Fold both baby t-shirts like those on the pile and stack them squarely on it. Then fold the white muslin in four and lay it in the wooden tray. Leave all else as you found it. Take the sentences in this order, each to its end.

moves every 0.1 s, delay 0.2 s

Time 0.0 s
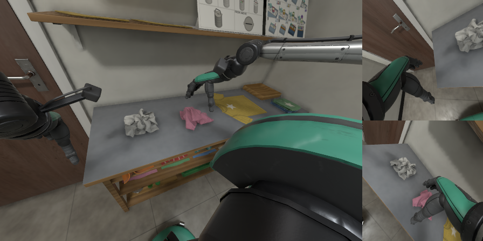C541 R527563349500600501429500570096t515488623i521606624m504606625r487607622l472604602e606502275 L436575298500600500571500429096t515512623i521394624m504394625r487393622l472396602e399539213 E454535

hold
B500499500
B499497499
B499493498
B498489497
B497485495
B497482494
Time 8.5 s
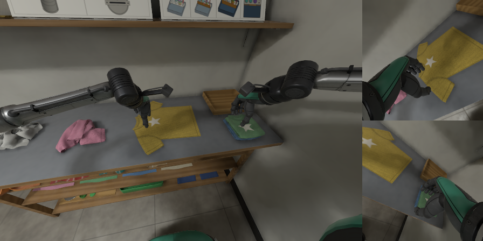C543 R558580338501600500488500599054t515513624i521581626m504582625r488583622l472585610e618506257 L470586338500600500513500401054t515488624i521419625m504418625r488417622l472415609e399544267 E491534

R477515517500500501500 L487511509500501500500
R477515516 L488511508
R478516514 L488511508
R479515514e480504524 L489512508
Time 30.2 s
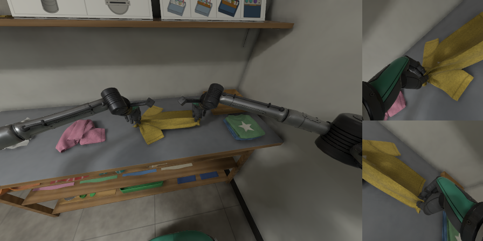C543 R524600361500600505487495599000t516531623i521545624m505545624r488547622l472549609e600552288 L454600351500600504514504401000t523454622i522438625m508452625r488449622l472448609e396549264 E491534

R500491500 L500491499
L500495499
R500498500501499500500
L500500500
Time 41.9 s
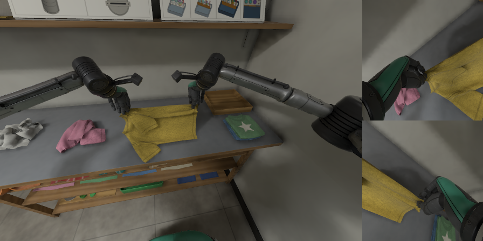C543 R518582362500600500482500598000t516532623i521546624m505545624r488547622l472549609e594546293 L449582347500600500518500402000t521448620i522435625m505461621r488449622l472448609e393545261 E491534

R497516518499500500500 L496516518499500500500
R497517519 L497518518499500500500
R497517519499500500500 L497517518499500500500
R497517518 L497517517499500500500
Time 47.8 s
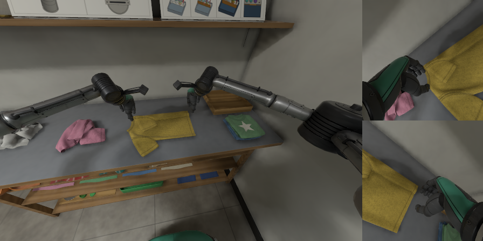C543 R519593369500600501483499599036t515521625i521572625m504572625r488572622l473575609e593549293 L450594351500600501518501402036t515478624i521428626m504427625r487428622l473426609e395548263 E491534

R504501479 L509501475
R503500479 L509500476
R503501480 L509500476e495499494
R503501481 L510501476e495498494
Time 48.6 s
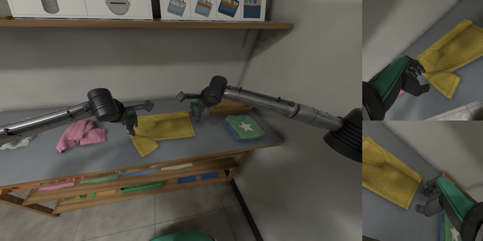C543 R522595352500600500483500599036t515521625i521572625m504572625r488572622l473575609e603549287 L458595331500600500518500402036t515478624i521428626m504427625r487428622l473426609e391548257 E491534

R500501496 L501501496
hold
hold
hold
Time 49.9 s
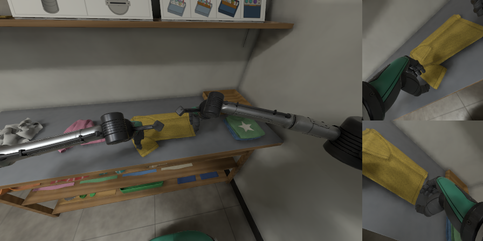C543 R521607348500600501482499598036t515521625i521572625m504572625r488572622l473575609e603555285 L465606323500600503517503402036t515478624i521428626m504427625r487428622l473426609e393555257 E491534

R499517499 L503517498501500501500
R500515499 L502514498
R500511500 L501511499
R500508500 L500508499
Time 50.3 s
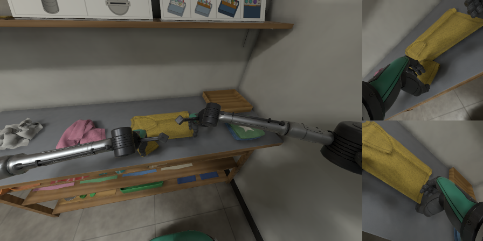C543 R521615348500600502482498598036t515521625i521572625m504572625r488572622l473575609e602557285 L467615321499600503517503402036t515478624i521428626m504427625r487428622l473426609e394558258 E491534

R499505500 L500505499
L500503500
hold
hold
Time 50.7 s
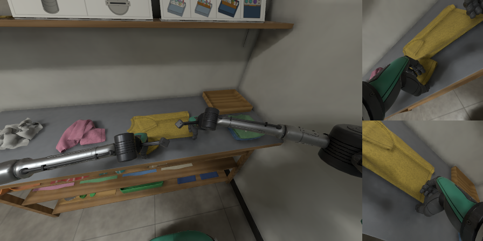C543 R520618348500600502482498598036t515521625i521572625m504572625r488572622l473575609e601558285 L467618321499600503517504402036t515478624i521428626m504427625r487428622l473426609e394559258 E491534

hold
R501500500
R501502500 L500501500
R500503500 L500503500
R499503499 L500503500
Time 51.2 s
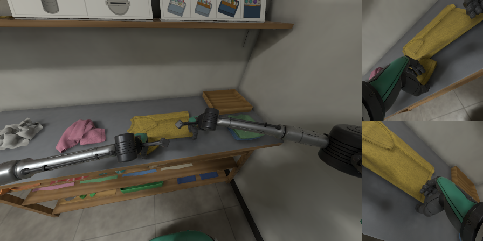C543 R521618348500600502482498598036t515521625i521572625m504572625r488572622l473575609e602558285 L467618321499600503517504402036t515478624i521428626m504427625r487428622l473426609e395559258 E491534

R500503499 L500503500
R500504500 L500503500
R500504501
R500505500
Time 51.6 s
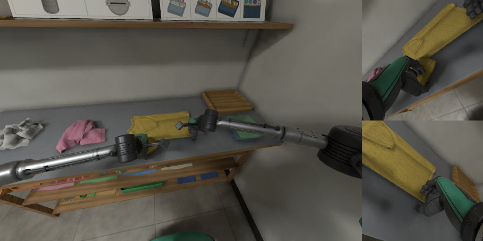C543 R520620348500600502482498598036t515521625i521572625m504572625r488572622l473575609e601559285 L467619321499600504517504402036t515478624i521428626m504427625r487428622l473426609e395560258 E491534

Ri500500501
L500503500
hold
Rm501500500
Rt501501500
Rt500506500i500494500m500496500r500494500l500495500 Lt501496500i500505500m500505500r500506500l500505500
R500504501 L500503501t500496500
Ri500493500r500494500l500495500 Li500506500r500506500l500505500
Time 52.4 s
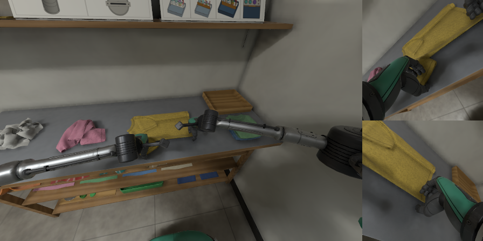C543 R520620349499600503482497598035t515521625i521571626m504571625r488572622l473574609e601559286 L467619322499600504517504402035t515478624i521429626m504428625r487429622l473427609e395560258 E491534

R500504501t500505500i500492499m500495500r500494500l500495500 L499503502t501495500i500506500m500505500r500506500l500505500
R500504501t500505500i500492499r500494500l500495500 L499503502t501495500i500506500m500505500r500506500l500505500
Rt500505500i500497499m500496500r500494500l500495500 L499503502t501494500i500507499r500506500l500505500
R501504500t500505499m500495500r500494499l500495500 Lt500494500i500508499m500505500r500506499l500505500
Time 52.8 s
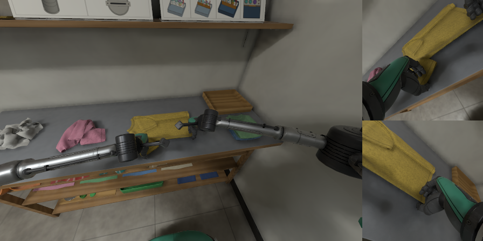C543 R520619349499600503482497598023t515528625i521566626m504566625r488563622l472567609e601559286 L467619322499600504517504402026t515475625i521434626m504435625r487437622l473434609e395560258 E491534

R501504501t500506500r500494499l500495500 L499503501t500494500i500507499m500505500r500506500l500505500
Rm500495500r500494500l500496500 L499503502t500494500i500505500m500505500r500506500l500505500
R500503502t500504500m500495500l500495500 Lt500493499i500505500m500505500r500505500l500505500
Rt500506499m500495500r500495500l500495500 L499503502t500492499i500505500m500505500r500506500l500505500
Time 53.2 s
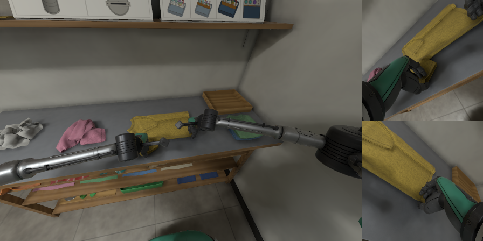C543 R520619350499600503482497598016t515532625i521564625m504562625r488556621l472561609e601559286 L467619323499600503517504402016t515472625i521442625m504440625r487444622l472440609e395560259 E491534

R501504502t500507499m500495500r500495500 L499503503t500492499i500506500m500505500r500506500l500505500
R501504501m500495500r500495500l500495500 Li500506500m500505500r500506500l500505500
Rt500504500m500495500r500495500l500495500 L500504500t500495500i500505499m500505500l500505500
Rt500504500m500501500l501495500 L500504499t500496500i500506499m500506500l500505500
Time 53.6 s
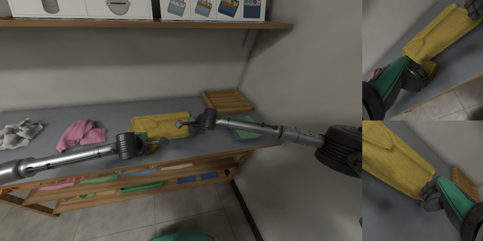C543 R520619350499600503482497598008t515538624i520563625m504558625r488550622l472556609e600559286 L467619323499600504517504402002t515464624i521447626m504446625r487451622l472446609e395560258 E491534

Rt500504500m500501500l501495500 Lt500495500m500506500
Rt500505501 Lt500494500m501501500
Rt500505500 Lt500493500
Rt500505499 Lt501491497i499505498m501504498
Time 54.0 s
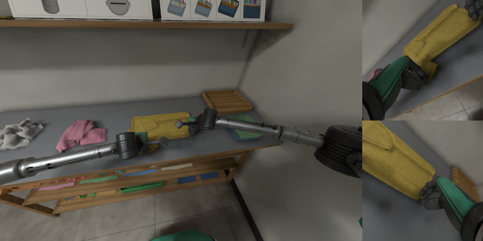C543 R520620350499600503482497598004t515542625i520564625m504558625r488547622l473550609e600559286 L467619324499600504517504402000t515463625i521449626m503449626r487453622l472450609e395560259 E491534

Rt501510496i500495499m500496499r500507500l500507500 Lt502478491i499513495m500509497
Rt502522491i500488497m501492498 Lt504466482i498520491m501513494
Rt504532483i500482494m501489496 Lt505463479i497522489m501513493
Rt504534481i499482493m501488495 Lm501512494
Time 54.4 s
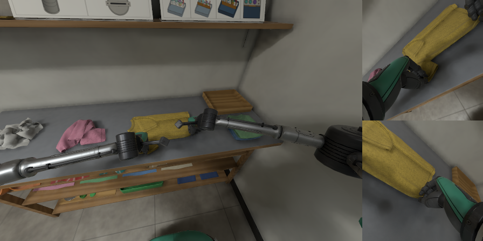C543 R520620350499600503482497598000t515547624i521562625m504557625r488551622l473554609e600559286 L467619324499600504517504402000t515459625i522450626m504450626r487453622l472451609e395560258 E491534

hold
Rt504531482
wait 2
L500503499
R501503500 L500501499
R501502500 L499499500
R501500500 L499496501499500499500
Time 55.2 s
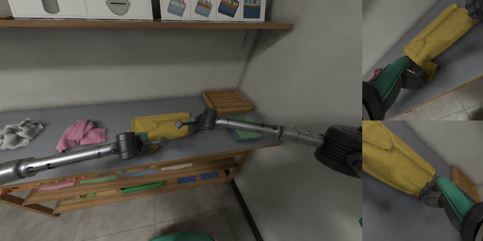C543 R520620350499600503482497598000t515550623i520562625m504557625r488554622l473556609e600559286 L467619323499600504517504402000t516459624i522449626m506450626r487453622l472451609e395560259 E491534

R501499500 L499493502499499499500
R501497500 L499490503
R501495501499501499500 L499487504498500500500
R501494502 L499486505
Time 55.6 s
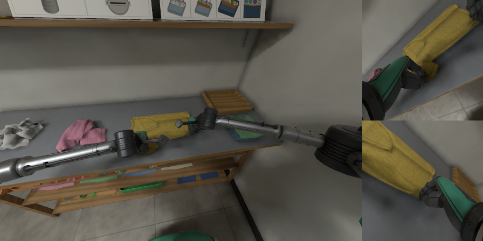C543 R520619350500600502482498598000t515550623i520562625m504557625r488554622l473556609e600559286 L467617324500600503518503402000t516459624i522449626m506450626r487453622l472451609e395559258 E491534

R500494503498500500500 L498484509497500499500
R500494504496500500500 L497482513497500499500t504465481
R500493505495500499500 L497481515497500499500
R499493505495500499500 L497482517496500499500
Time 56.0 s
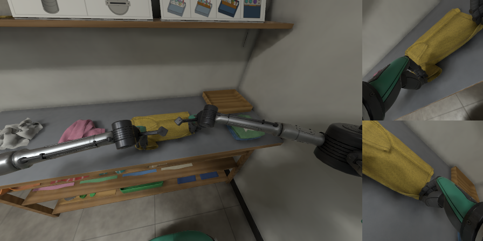C543 R520617351500600499483501598000t515550623i520562625m504557625r488554622l473556609e600557287 L466610327501600499518499402000t516458624i522449626m506450626r487453622l472451609e395556260 E491534

R499494505496500499500 L496485518496500500500
R499494506496500499500 L496487519497500500500
R499494507495500499500 L496489519497500499500e506492509
R499495507495500499500 L496490520497500499500e507492509
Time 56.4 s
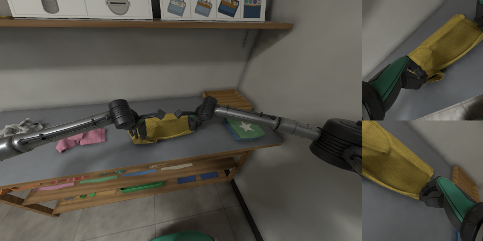C543 R520614353502600492483508598000t515550623i520562625m504557625r488554622l473556609e597556289 L464603334501600494518494402000t516458624i522449626m506450626r487453622l472451609e398553264 E491534

R499495507496500499500 L495491521497500499500e508495509
R499495508496500499500 L495492522497500499500e510495510
R499498508496500499500 L496495522497500500500
R498498508496500499500 L496497522498500500500
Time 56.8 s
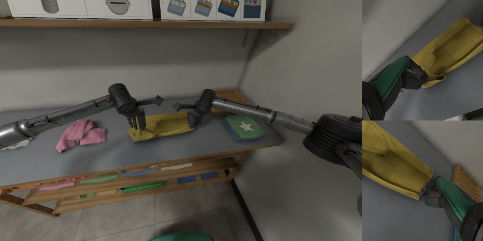C543 R520612356503599485483515597000t515550623i520562625m504557625r488554622l473556609e593555292 L463599343503599489517488402000t516458624i522449626m506450626r487453622l472451609e401550268 E491534

R498499508496500499500 L496501522498500499500
R498500508496500499500 L495503522497499499500
R499501508495500499500 L496506522497499500500
R499502508495500499500 L496508523497500500500
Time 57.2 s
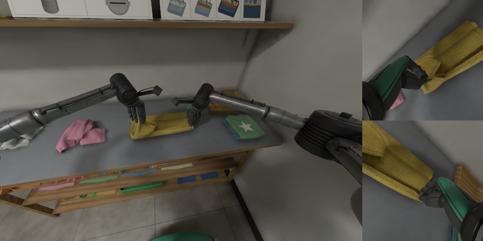C543 R519611359504598479483521596000t515551623i520562625m504557625r488554622l473556609e589554294 L461599352503599484517484403000t516458624i522449626m506450626r487453622l472451609e407550272 E491534

R498503508496500499500 L496510522497500499500
R498503508496500500500 L496510519498500499500
R498502507496500500500 L497510516498500500500
R499502506496500499500 L498510514498500500500
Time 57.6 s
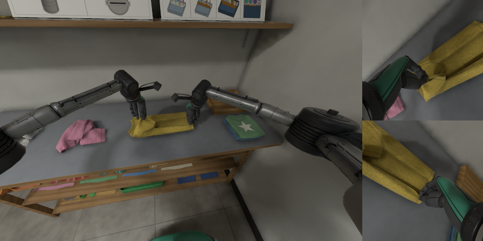C543 R518612362506596472483529594000t515551623i520562625m504557625r488554622l473556609e583555296 L459602362504598479518478404000t516458624i522449626m506450626r487453622l472451609e415551277 E491534

R499502505497500499500 L498510513498500500500
R499503505497500499500 L497511511
R500503505496500499500 L498512510499500500500
R499504504496500499500 L498512509498500499500
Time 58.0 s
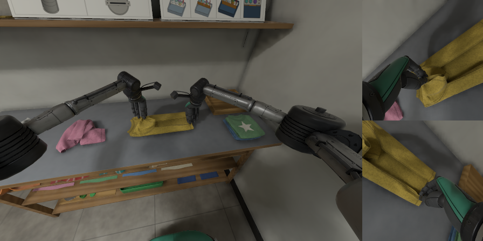C543 R518613365506594466484534593000t515551623i520562625m504557626r488554622l473556609e578555298 L458607368504597475517475405000t516458624i522449626m506450626r487453622l472451609e422552280 E491534

R499503503497500500500 L499511507
R499503502498500500500 L500509504
R500502502 L500507502500500501500
R500502501499500499500 L500504501
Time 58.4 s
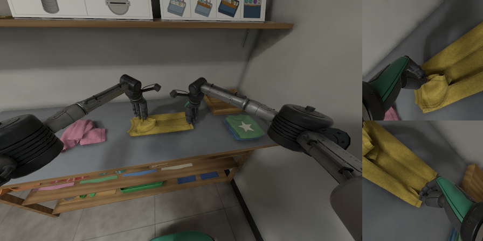C543 R518615366507592461484539590000t515551623i520562625m504557626r488554622l473556609e574555299 L457612371506596473517472405000t516458624i522449626m506450626r487453622l472451609e427553282 E491534

L499502501500500500500
hold
hold
L501499499
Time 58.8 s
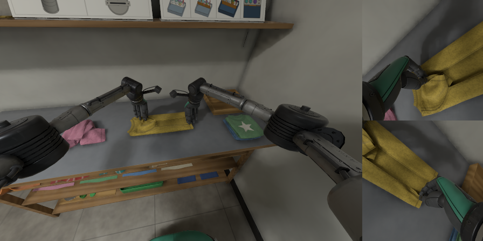C543 R518616367508591460484541590000t515551623i520562625m504557626r488554622l473556609e573555299 L457614372505596473517472405000t516458624i522449626m506450626r487453622l472451609e429553282 E491534

hold
hold
Rt504529483m501489495 L499500501t504466481i497521490
R500499501500500501500t503518490i500487495m501494496r500503500l500503500 L499500502t503476488i498513494m499506496r500495500l499496500
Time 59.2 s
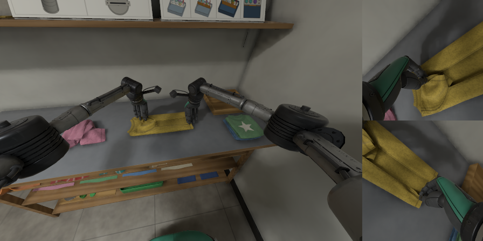C543 R518616367508591460484541590000t515551623i520562625m504557626r488554622l473556609e573555299 L457614372505596473517472405000t516458624i522449626m506450626r487453622l472451609e428553282 E491534

R499499502501500501500t500495499i501497499m500503499r500509500l500508500 L499499502501500500500t501497497i499497499m498492499r500490500l499488501
R499500502t500480501i501504500m500509499r500508499l500510500 L499499502502500501500t500513500i499486500m499485499r499482500l500481501
R499500502502499501500t499475502i501505501m500510501r500509500l500508500 L499500503502500501500t499517500i499484500m499485499r500486500l501484500
R500500502t499477501i500506501m500509500r500507500l500507500 L499500503502500500500t500518502i498485499m500488500l501492499
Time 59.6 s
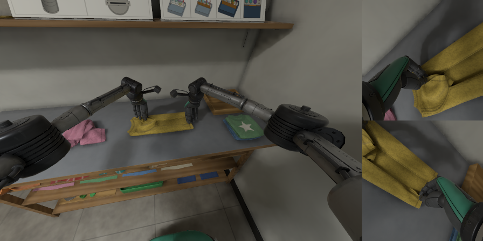C543 R517616368507592461484540590000t516548623i521562625m504558625r488559622l472561609e573555299 L457614373505596474517473405000t515458623i523447626m504446625r487447622l471444610e429553282 E491534

R500499503502500501500t499490501m500503501l500504500 L499500503502500500500t500508501i499494500m500495500r501495500l501497499
R499499503503500500500t500498500 L499500504502500501500t500501501m500499501
R499500503503500500500i500499500m500499500 L499500505502500501500i500501500m500501500
R499500503503500501500i500499500 L498499505503500501500r500499500
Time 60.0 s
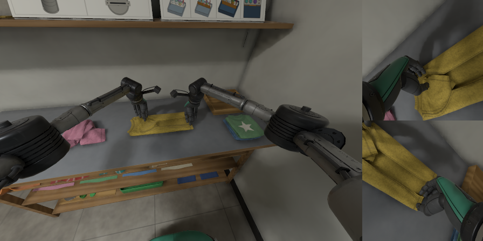C543 R517616369506593464483536592027t515525624i521567625m504568626r488567621l472569609e574555299 L456614375504597477517476404028t515475625i520432625m504432625r487434622l472431609e429554282 E491534

R499500504504500501500 L497500506504500500500
R499499505504500501500 L498500507504500500500
R499500505504500501500 L498500507504500501500
R499500505504500501500 L499500506504500501500
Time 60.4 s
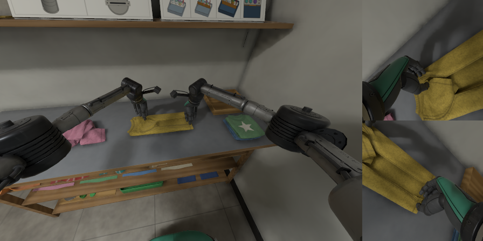C543 R517616371506595469483532593025t515526624i521566625m504567625r488567622l472569609e574556299 L455614377504598481518481403025t515473625i521433625m504433625r488433622l473431609e430554282 E491534

R500500504504500501500 L498501504503500501500
R499499503505500501500e505497500 L499500503503500501500
R500497501505500501500 L499497501503500500500e492497499
R501494501504501501500 L500495500503500500500
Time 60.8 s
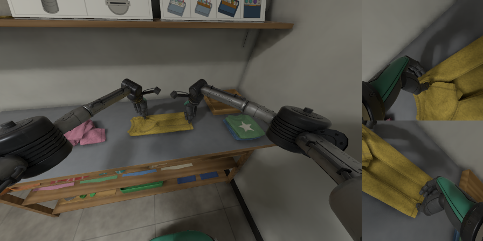C543 R516616373504597474482526595025t515526624i521566625m504567625r488567622l472569609e576555299 L455614380502599486518486403025t515473625i521433625m504433625r487433622l473431609e430554282 E491534

R501490501504501501500 L500491499503500501500
R501486501505500500500 L500487499503500501500
R502483500505500500500 L500483499
R502481500504500501500 L500481500502500500500
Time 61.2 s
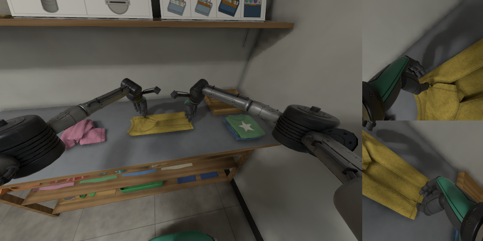C543 R517613374503598481483519597025t515526624i521566625m504567625r488567622l472569609e579554298 L455611380501600490518490402025t515473625i521433625m504433625r487433622l473431609e425552281 E491534

R502479500504500501500 L501479500502500500500
R502479500504500501500 L500480499502500500500
R502486500503500501500 L500487499
L500495500
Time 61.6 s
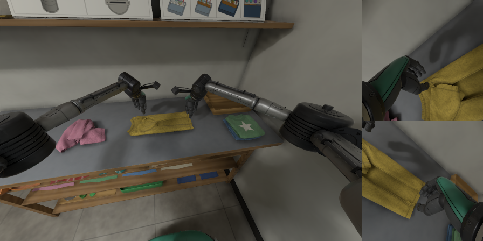C543 R517604374502599488482512598025t515526624i521566625m504567625r488567622l472569609e583551297 L455603380501600494518494402025t515473625i521433625m504433625r487433622l473431609e422549281 E491534

hold
L500500500
hold
R501499499 L501500499 B501500500
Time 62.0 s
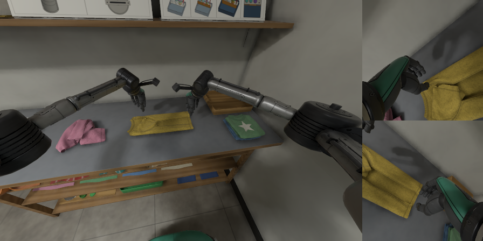C543 R518602374501599490482510598025t515526624i521566625m504567625r488567622l472569609e584551297 L455601380501600494518494402025t515473625i521433625m504433625r487433622l473431609e422549281 E491534

R502499497 L502500497 B502501500
R504500496 L504500496 B504502501
R505501495 L504500496 B505504501
R505500494 L505500495 B507505501
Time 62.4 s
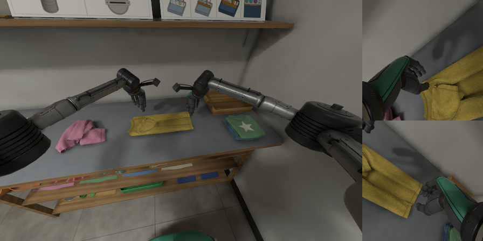C543 R519602374501599490482510598025t515526624i521566625m504567625r488567622l472569609e585551297 L456601379501600494518494402025t515473625i521433625m504433625r487433622l473431609e421549281 E491534

R507500493 L507500493 B508505501
R508499492 L508500492 B509505501
R510500490 L510500491 B510506501
R511500489 L511499490500501500500 B512507502
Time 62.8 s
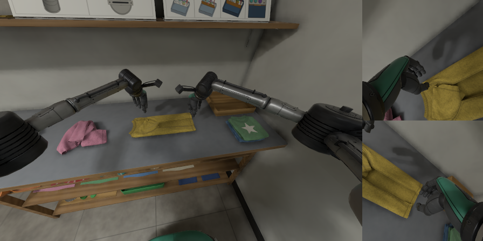C543 R522602371501599490482510598025t515526624i521566625m504567625r488567622l472569609e590552295 L459601376501600494518494402025t515473625i521433625m504433625r487433622l473431609e420550280 E491534

R510500489e514496493 L511500490 B512507502
R510500488500501499500 L510501489 B513508502
R512499487 L512500488 B513508502
R513500487 L513499488e498497499 B514509502
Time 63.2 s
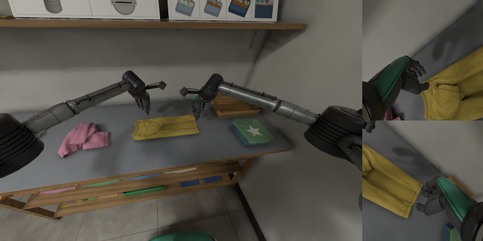C543 R526602366502599490483510598025t515526624i521566625m504567625r488567622l472569609e596551291 L463601372501600495517494402025t515473625i521433625m504433625r487433622l473431609e418550279 E491534

R513500487 L513500488 B514509502
R512500487 L512499488500501500500 B514509502
R511500487499501500500 L512501488 B514508502
R512499488 L512499488 B514508502
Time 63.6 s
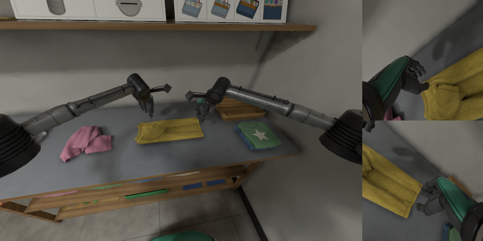C543 R532603360502599490483510598025t515526624i521566625m504567625r488567622l472569609e602550287 L469602367501600495516495402025t515473625i521433625m504433625r487433622l473431609e417550278 E491534

R512499488 L512499488 B513508502
R511500489 L511500489 B512507501
R510499489 L510500490 B511507501
R509499490 L509499491 B510506502
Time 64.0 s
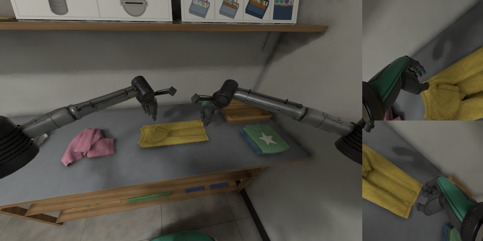C543 R537603355502599490484511598025t515526624i521566625m504567625r488567622l472569609e607550283 L474602362501600495516495401025t515473625i521433625m504433625r487433622l473431609e417551278 E491534

R508500491 L508499492 B510506502
R507500492 L507499493500501500500 B509505501
R506500494 L506500494 B507504501
R505499495 L505500495 B505503501
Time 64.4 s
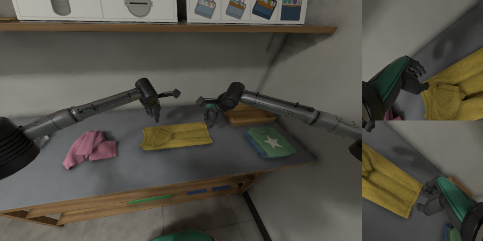C543 R540603351502599490484511598025t515526624i521566625m504567625r488567622l472569609e611549279 L477602358501600495516495401025t515473625i521433625m504433625r487433622l473431609e417551278 E491534

R504499495 L504499496 B504502500
L503499497 B502502500
R501500499
hold
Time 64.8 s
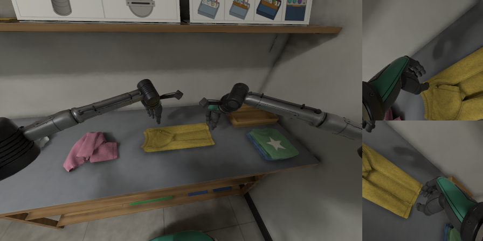C543 R542603350502599489484511598025t515526624i521566625m504567625r488567622l472569609e612549278 L479602357501600495515495401025t515473625i521433625m504433625r487433622l473431609e417552278 E491534

hold
hold
hold
hold
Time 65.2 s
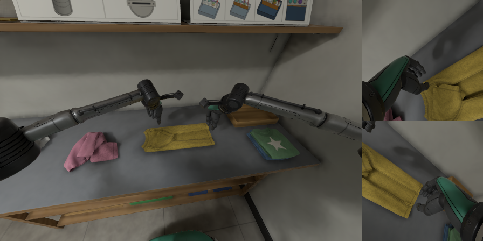C543 R542603350502599489484511598025t515526624i521566625m504567625r488567622l472569609e612549278 L479602357501600495515495401025t515473625i521433625m504433625r487433622l473431609e417552278 E491534

Rt500499500i500501500m500501500r500501500l500501500 Ll500499500
R501499501501498500500t500495500i500506500m500505500r500505500l500505500 L501499498500502500500t500505499i500495500m500495500r500495500l500494500
R503498503501496500500 L501499495500504500500
R505498505501494500500i500504500l500504500 L502499493500507500500l500496500
R506498507502491501500 L503499491500509500500t500502500
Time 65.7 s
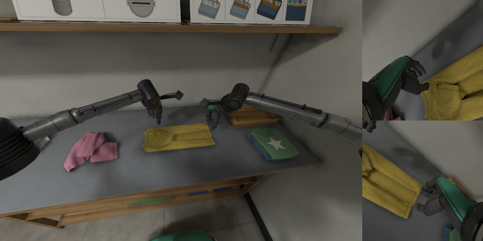C543 R542602350502599490481510598033t515523624i521571625m504570625r488571622l472573609e613549277 L479602356501600495512495401032t515476624i521429625m504430625r487429622l472427609e416552278 E491534

R507497509503489501500 L505499489501511500500
R508497509503487501500 L507499487501513500500
R508497509502486501500 L509499487500514500500
R508497510502486501500 L510499488500515500500
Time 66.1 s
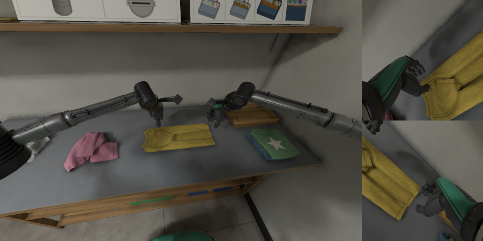C543 R545602354503600494466507594035t515522624i521572625m504572625r488572622l472574609e614548275 L481601351500600496496496400035t515478624i521428625m504428625r487428622l472426609e412552275 E491534

R506497509502486501500 L511499489500515500500
R505498508502485502500 L511499489500515499500
R505498508502485502500 L512499489500515499500
R504498507502485501500 L513500490500515500500e498497499
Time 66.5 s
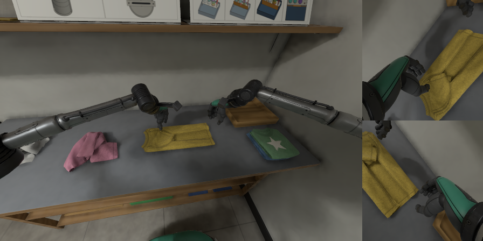C543 R548601358502600497446504584035t515522624i521572625m504572625r488572622l472574609e615548275 L486601346499600496474496404035t515478624i521428625m504428625r487428622l472426609e410553274 E491534

R502499506502485501500 L513499491500515500500
R501499506502485501500 L513499491500515500500
R501500505501485501500 L515500491500516499500
R500500505501484501500 L516500492500516499500
